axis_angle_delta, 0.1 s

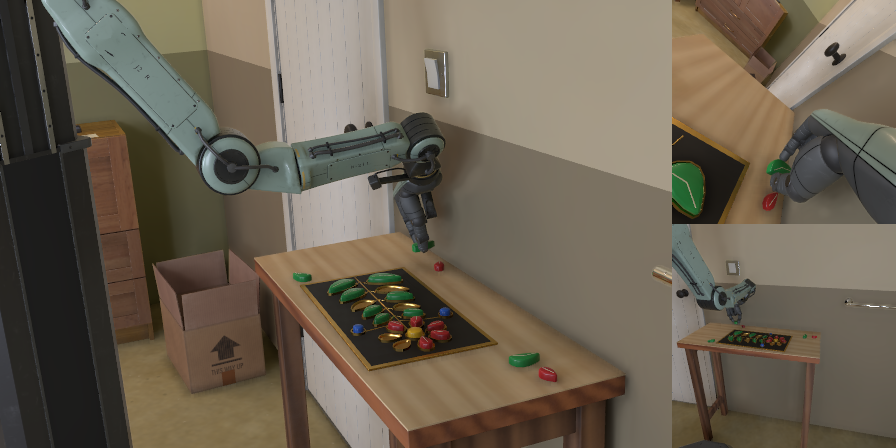R 345 558 53, 12 13 -98, -74 68 0, 11, tips 20 36 148, 20 78 150, 8 53 81, -13 49 72. Base. Camera 1219 -773 575, -60 74 -29, 79 61 -7

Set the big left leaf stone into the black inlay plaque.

position: 0.5 -2.7 0.9; rotation: -0.01 0.00 -1.00 8.7; gripper: 0.0; thumb: 0.0 0.7 -0.2; index: 0.1 -0.8 -0.2; middle: 0.0 0.0 -0.3; ring: 0.0 0.1 -0.3
base: 0.0 0.0 0.0
